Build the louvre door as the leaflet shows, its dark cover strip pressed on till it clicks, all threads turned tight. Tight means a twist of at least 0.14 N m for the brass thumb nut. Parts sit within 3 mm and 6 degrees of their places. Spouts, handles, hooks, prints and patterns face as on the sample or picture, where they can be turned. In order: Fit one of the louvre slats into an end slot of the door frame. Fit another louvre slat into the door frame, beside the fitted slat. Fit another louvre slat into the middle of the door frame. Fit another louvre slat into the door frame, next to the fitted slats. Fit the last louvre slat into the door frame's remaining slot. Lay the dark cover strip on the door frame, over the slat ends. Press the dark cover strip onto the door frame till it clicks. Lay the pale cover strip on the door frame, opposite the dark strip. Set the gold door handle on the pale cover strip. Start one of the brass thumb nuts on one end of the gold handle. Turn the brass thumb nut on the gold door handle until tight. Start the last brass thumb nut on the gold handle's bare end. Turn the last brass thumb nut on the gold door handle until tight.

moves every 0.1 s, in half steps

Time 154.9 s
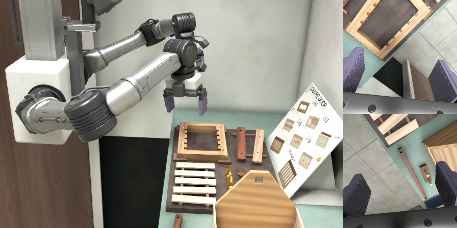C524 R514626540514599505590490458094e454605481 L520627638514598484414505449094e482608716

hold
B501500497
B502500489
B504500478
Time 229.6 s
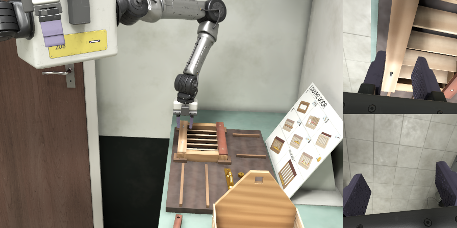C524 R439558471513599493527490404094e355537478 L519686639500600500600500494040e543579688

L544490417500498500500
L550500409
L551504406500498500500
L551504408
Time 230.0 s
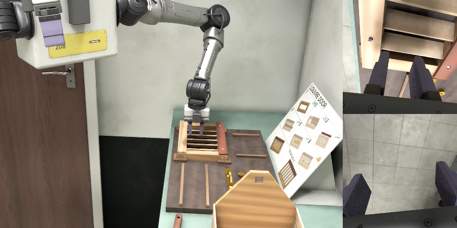C524 R439558471513599493527490404094e355537478 L529686620500600500600500496031e546585681

L551504408500498500500
L551502406
L551502406e517532435
L551504408499498498500e517528431
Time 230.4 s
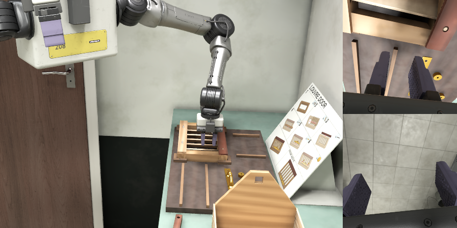C524 R439558471513599493527490404094e355537478 L539686603499600500600501496031e549593669

L551504408
L551504408500498500500
L551502406500498500500
L550506409
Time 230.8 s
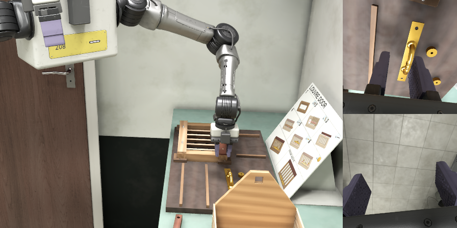C524 R439558471513599493527490404094e355537478 L551687581499600500600501498031e552599654

L539518426499498498500
L529532448
L515538472
L505532491
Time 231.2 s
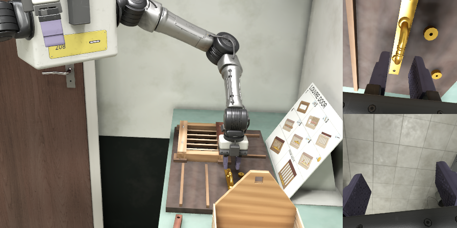C524 R439558471513599493527490404094e355537478 L557694571500600500600500499031e551605642

L501518502
L501508502
hold
L500500500
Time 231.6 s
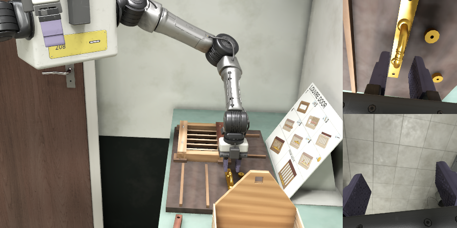C524 R439558471513599493527490404094e355537478 L557695571500600500600500499031e551606641

L500502500
L501512502
L501526502
L499534503500502500500
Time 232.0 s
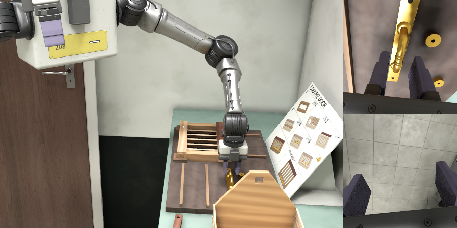C524 R439558471513599493527490404094e355537478 L557699572500600500600500499031e550608640

L500534500
L500530500
L500526500
hold
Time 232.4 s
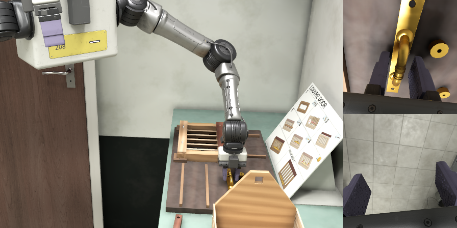C524 R439558471513599493527490404094e355537478 L557705572500600500600500498031e548611638

L500506500
hold
L500500500500500500470
Le503494497
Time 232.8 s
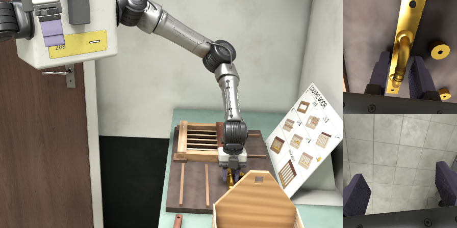C524 R439558471513599493527490404094e355537478 L557705572500600500600500498029e548612638

hold
hold
hold
hold
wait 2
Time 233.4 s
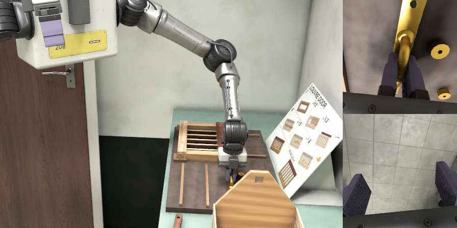C524 R439558471513599493527490404094e355537478 L557705571500600500600500498011e548611637

L500484500
L500464500
L502436499
L500416504
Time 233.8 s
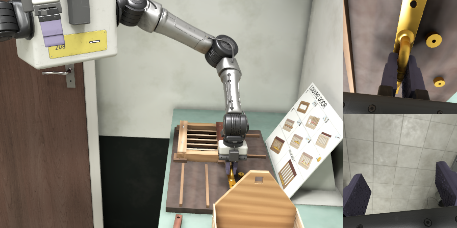C524 R439558471513599493527490404094e355537478 L557696572500600500600500498011e550607640

L488418524
L474436549
L459468575
L451490587501502502500
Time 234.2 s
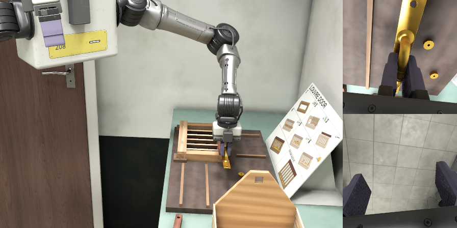C524 R439558471513599493527490404094e355537478 L551685583500600500600500498011e552599652

L446500595e494468571
L446500595
L449500594500502500500
L447500594
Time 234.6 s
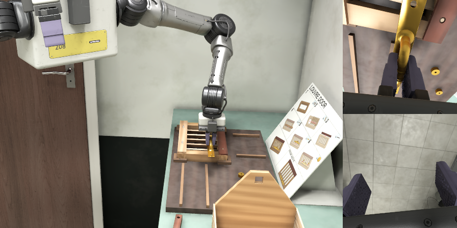C524 R439558471513599493527490404094e355537478 L539685603500600500600500496011e550593668

L446500597
L447500594500502500500
L447500594
L447500594501502502500
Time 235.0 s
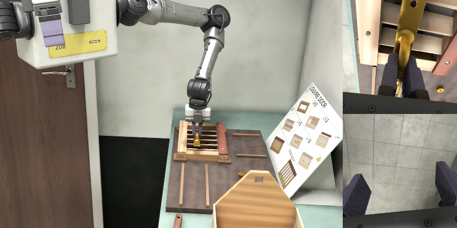C524 R439558471513599493527490404094e355537478 L528685623500600500600500495011e546585680

L447500594
L450500591
L459506575500502500500
L469516556
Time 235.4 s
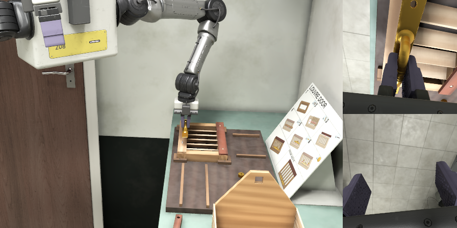C524 R439558471513599493527490404094e355537478 L518686640500600499600500494011e543578688

L484524530
L496526510
L500518500
hold
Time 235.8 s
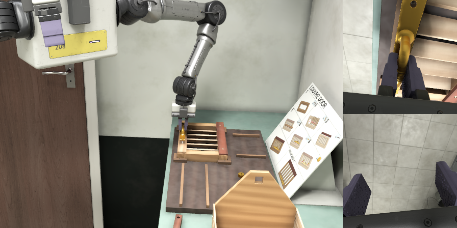C524 R439558471513599493527490404094e355537478 L516690643500600500600500494011e543581688

hold
hold
L502508499
L503518501
L500522500
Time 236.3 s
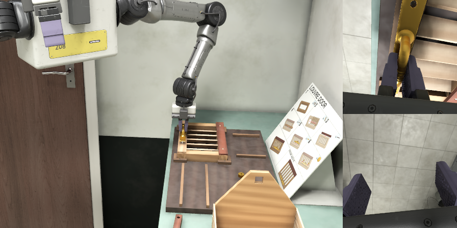C524 R439558471513599493527490404094e355537478 L517692643500600500600500494011e543582687

L500520500
L500512500
hold
hold
L500502500500500500512
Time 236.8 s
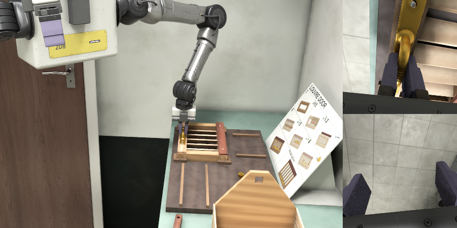C524 R439558471513599493527490404094e355537478 L517695643500600500600500494011e543584686

hold
hold
hold
hold
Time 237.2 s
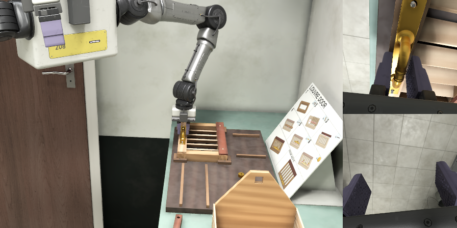C524 R439558471513599493527490404094e355537478 L517695643500600500600500494023e543584686

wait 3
L500484500
L500466500
L500446500
L504436494500498500500
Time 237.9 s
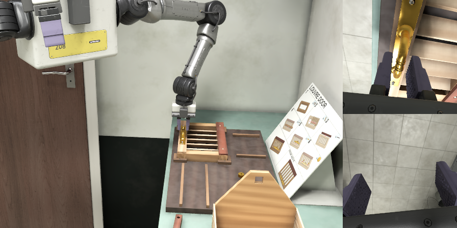C524 R439558471513599493527490404094e355537478 L517688643500600500600500494023e542579689

L525452471500490500500
L545478445500480500508
L560498424500474500500
L563506416500472500500
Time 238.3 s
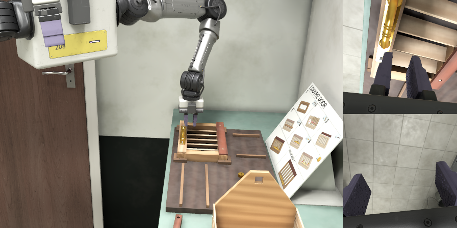C524 R439558471513599493527490404094e355537478 L525682633500600500600500506028e543578688

L567510415500470500500
L567510415500470500500e521538451
L567512415499470498500e521536446
L567510415499470498500
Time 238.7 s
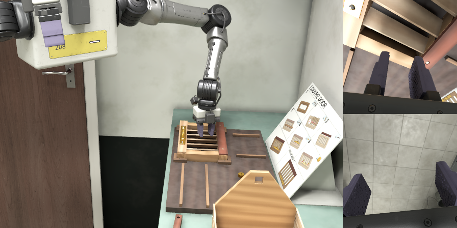C524 R439558471513599493527490404094e355537478 L539684615500600500596500528031e547586678

L566512417500470500500
L567510415500472500500
L567510415499472498500
L567510415499470498500
